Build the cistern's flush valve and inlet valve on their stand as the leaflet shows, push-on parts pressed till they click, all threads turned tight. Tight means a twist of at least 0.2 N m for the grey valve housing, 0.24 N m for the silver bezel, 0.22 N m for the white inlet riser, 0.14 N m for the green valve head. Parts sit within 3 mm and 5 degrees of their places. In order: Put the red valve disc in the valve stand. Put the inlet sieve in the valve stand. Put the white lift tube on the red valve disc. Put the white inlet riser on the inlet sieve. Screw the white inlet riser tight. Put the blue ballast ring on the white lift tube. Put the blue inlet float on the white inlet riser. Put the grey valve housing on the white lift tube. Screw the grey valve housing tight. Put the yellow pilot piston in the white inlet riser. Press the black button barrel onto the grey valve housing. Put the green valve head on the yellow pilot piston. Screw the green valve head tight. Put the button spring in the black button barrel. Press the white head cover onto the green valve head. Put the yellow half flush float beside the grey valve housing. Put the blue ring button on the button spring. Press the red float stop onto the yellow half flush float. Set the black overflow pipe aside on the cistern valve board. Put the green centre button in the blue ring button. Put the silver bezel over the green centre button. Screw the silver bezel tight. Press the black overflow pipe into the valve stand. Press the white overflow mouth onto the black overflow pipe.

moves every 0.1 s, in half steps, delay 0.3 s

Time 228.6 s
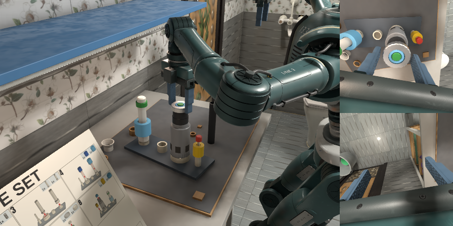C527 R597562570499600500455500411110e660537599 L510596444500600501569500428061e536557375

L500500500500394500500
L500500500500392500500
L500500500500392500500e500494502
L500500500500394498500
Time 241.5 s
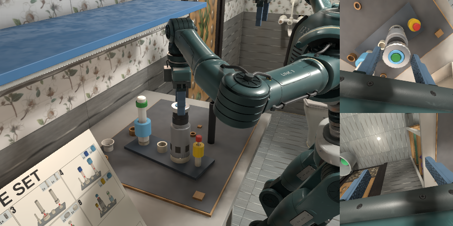C527 R597562570499600500455500411110e660537599 L510597444500600501509501400062e536558375

L500500500500404498500
L500500500500414500500
L500502500500430500482
L500500500500460500500
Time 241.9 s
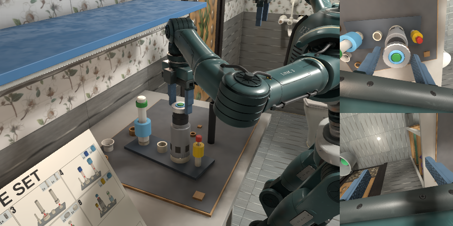C527 R597562570499600500455500411110e660537599 L511597444500600501566500425062e536558375

L500500500500486500500
hold
hold
L500506500
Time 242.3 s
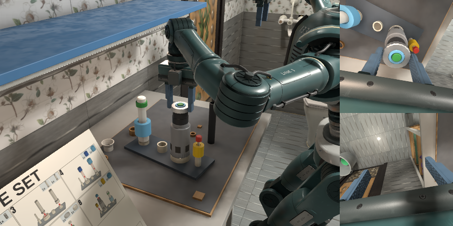C527 R597562570499600500455500411110e660537599 L511597444500600501591500458052e536558375

L500512500500504500500
L502518500500524500500
L502524500500546500500
L502524500500562500500
L502524500500568500500
L502524500500568498500
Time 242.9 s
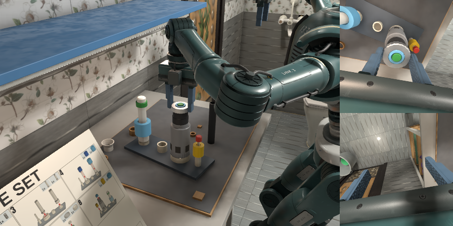C527 R598562570499600500455500411110e660537599 L511597444500600501588500452052e536558375

L502522498500564498500e504502498
L502520498498554498500e504498496
L502518498498540498500
L502516498498526498490
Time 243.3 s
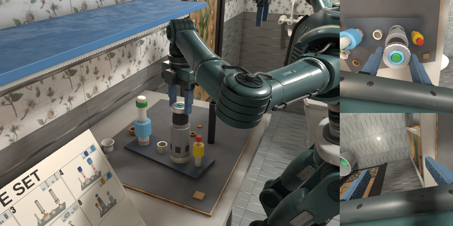C527 R598562570499600500455500411110e660537599 L511597444499600501560502420052e536559374

hold
hold
hold
hold
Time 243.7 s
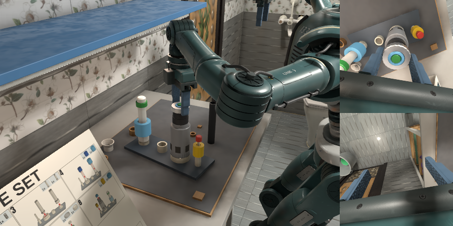C527 R598562570499600500455500411110e660537599 L511598444499600501536502407051e536558374

L500508498
L500502500500506498510
L500500500
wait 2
L504500500498500500500
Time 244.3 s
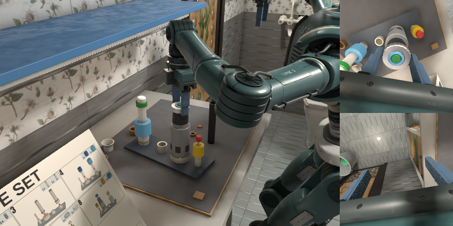C527 R597562570499600500455500411110e660537599 L511598444500600502534502406057e536558374

L519498507
L537496515
L556496524
L569496533500500500476
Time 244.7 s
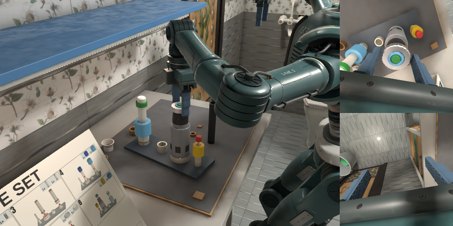C527 R597562570499600500455500411110e660537599 L511598444500600501534501406061e536558374

L570502551500496500500
L565510565500492500500
L558518576500490498500
L550522576500490498500e460494575
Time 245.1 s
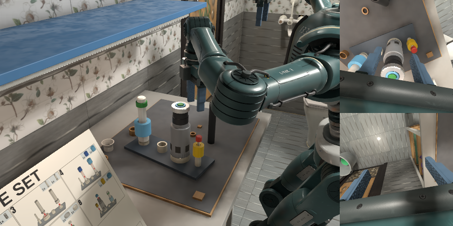C527 R597562570499600500455500411110e660537599 L524597450499600500534501406053e535557376

L537520565500492500500e467496569
L524514546502494500500
L512508523502496500500
L504504506
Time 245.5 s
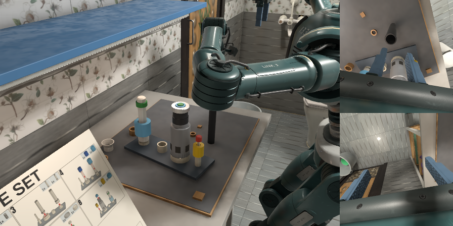C527 R597562570499600500455500411110e660537599 L535601466500600500540500408037e526557390

hold
hold
L500518500500502500500
L500538500
L500552500500502500500
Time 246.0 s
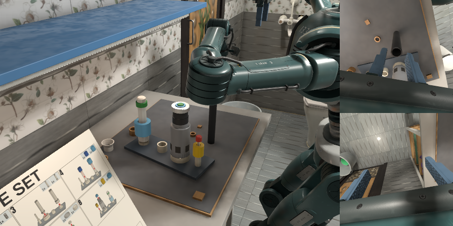C527 R597562570499600500455500411110e660537599 L538602470500600500542501409037e523557397

L500554500
L500550500
L498540500
L500522500
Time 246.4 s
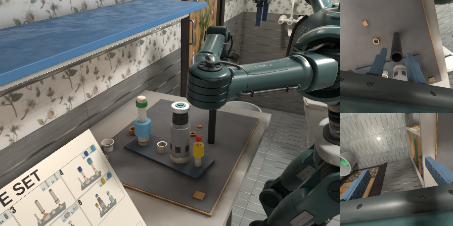C527 R597562570499600500455500411110e660537599 L538609470500600500541501409037e523560396

L500506500
hold
L500500500500500500476
hold
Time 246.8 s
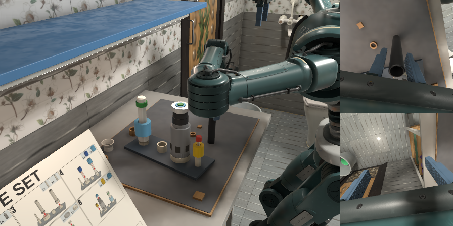C527 R597562570499600500455500411110e660537599 L538617470500600500541501409037e524564396

hold
hold
hold
hold
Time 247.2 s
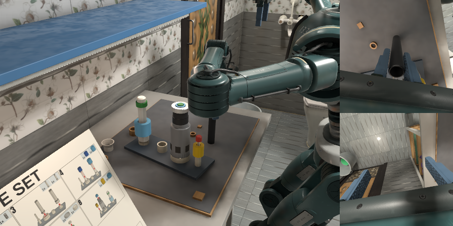C527 R597562570499600500455500411110e660537599 L538617470500600501541501409024e524564396

L500478500
L498456500
L492438497
L485430493
L473432488
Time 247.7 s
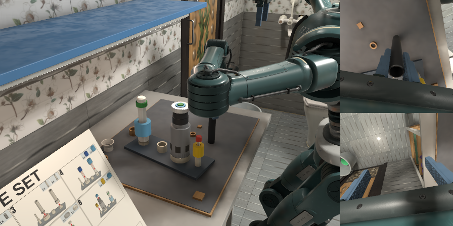C527 R597562570499600500455500411110e660537599 L538617470500600500541500409023e524564396

L461440485e507472485
L440446481e510472477
L426454478e509482483
L422472478e507494485
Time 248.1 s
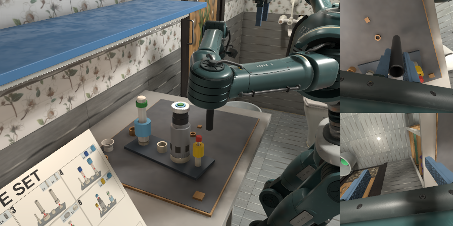C527 R597562570499600500455500411110e660537599 L535601469500600501541501409023e524558395

L422494478
L424520476
L424540472500498500500
L425550468
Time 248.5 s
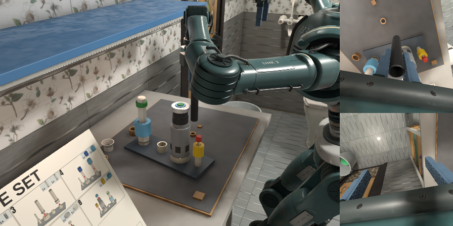C527 R597562570499600500455500411110e660537599 L520592465500600501541501409023e526554391

L433552467
L452546474
L469534482
L485518491500500502500
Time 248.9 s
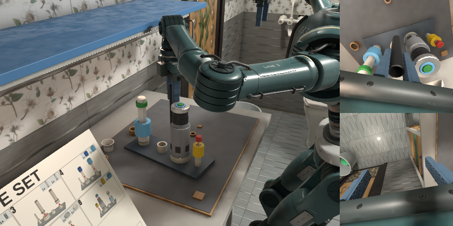C527 R597562570499600500455500411110e660537599 L504599459501600501542500409023e527558388

hold
hold
hold
hold
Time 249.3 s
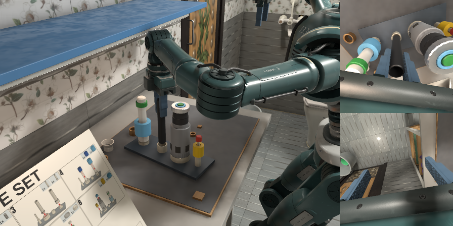C527 R597562570499600500455500411110e660537599 L496606455500600501542501409023e528560386

hold
L502510502
L502518502
L502526502500500498500
L500526500
L500526500
